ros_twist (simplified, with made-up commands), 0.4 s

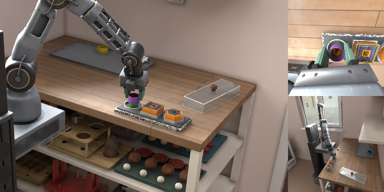R 350 -302 70, 31 8 -95, 22 -98 -1, 44. Base. Camera -1087 -1094 827, 80 42 -42, 49 -87 7

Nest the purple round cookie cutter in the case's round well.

twist: {linear: {x: -0.001, y: 0.000, z: -0.041}, angular: {x: -0.01, y: 0.01, z: 0.00}}
gripper: {position: 0.038}
cmd_vel: {linear: {x: 0.000, y: 0.000}, angular: {z: 0.000}}
